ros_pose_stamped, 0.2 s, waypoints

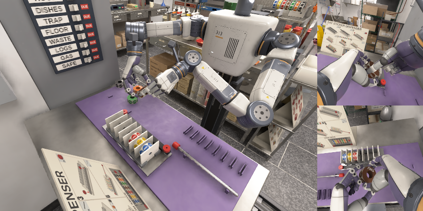R 601 -90 201, -19 64 -75, 80 -33 -49, 51, tips 15 13 124, 24 78 125, 7 79 125, -10 42 56, -22 42 51. L 593 -80 203, 49 -60 -64, -85 -49 -19, 43, tips 15 -7 124, 15 -87 126, 6 -44 74, -10 -40 66, -21 -39 60. Base. Camera 930 323 568, -55 -53 -65, -71 70 4
right_pose: {position: {x: 0.6012, y: -0.0902, z: 0.2014}, orientation: {x: -0.812, y: -0.461, z: -0.078, w: 0.348}}
right_gripper: {position: 0.0513}
right_thumb: {thumb_x: 0.0153, thumb_y: 0.0126, thumb_z: 0.1241}
right_index: {index_x: 0.0237, index_y: 0.0785, index_z: 0.1252}
right_middle: {middle_x: 0.0066, middle_y: 0.0793, middle_z: 0.1251}
right_ring: {ring_x: -0.0099, ring_y: 0.0420, ring_z: 0.0564}
right_little: {little_x: -0.0219, little_y: 0.0415, little_z: 0.0514}
left_pose: {position: {x: 0.5934, y: -0.0802, z: 0.2029}, orientation: {x: 0.763, y: -0.488, z: 0.403, w: 0.133}}
left_gripper: {position: 0.0432}
left_thumb: {thumb_x: 0.0147, thumb_y: -0.0070, thumb_z: 0.1244}
left_index: {index_x: 0.0149, index_y: -0.0868, index_z: 0.1257}
left_middle: {middle_x: 0.0061, middle_y: -0.0436, middle_z: 0.0741}
left_ring: {ring_x: -0.0096, ring_y: -0.0401, ring_z: 0.0657}
left_little: {little_x: -0.0211, little_y: -0.0389, little_z: 0.0600}
base: {forward: 0.0000, left: 0.0000, turn_left: 0.000}

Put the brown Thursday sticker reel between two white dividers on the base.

right_pose: {position: {x: 0.6005, y: -0.0912, z: 0.2021}, orientation: {x: -0.810, y: -0.467, z: -0.077, w: 0.346}}
right_gripper: {position: 0.0376}
right_thumb: {thumb_x: 0.0143, thumb_y: 0.0266, thumb_z: 0.1231}
right_index: {index_x: 0.0230, index_y: 0.0716, index_z: 0.1245}
right_middle: {middle_x: 0.0066, middle_y: 0.0714, middle_z: 0.1234}
right_ring: {ring_x: -0.0099, ring_y: 0.0430, ring_z: 0.0554}
right_little: {little_x: -0.0216, little_y: 0.0415, little_z: 0.0514}
left_pose: {position: {x: 0.5939, y: -0.0797, z: 0.2025}, orientation: {x: 0.762, y: -0.490, z: 0.404, w: 0.130}}
left_gripper: {position: 0.0336}
left_thumb: {thumb_x: 0.0147, thumb_y: -0.0133, thumb_z: 0.1244}
left_index: {index_x: 0.0149, index_y: -0.0798, index_z: 0.1257}
left_middle: {middle_x: 0.0061, middle_y: -0.0439, middle_z: 0.0730}
left_ring: {ring_x: -0.0096, ring_y: -0.0402, ring_z: 0.0655}
left_little: {little_x: -0.0218, little_y: -0.0398, little_z: 0.0594}
base: {forward: 0.0000, left: 0.0001, turn_left: 0.000}
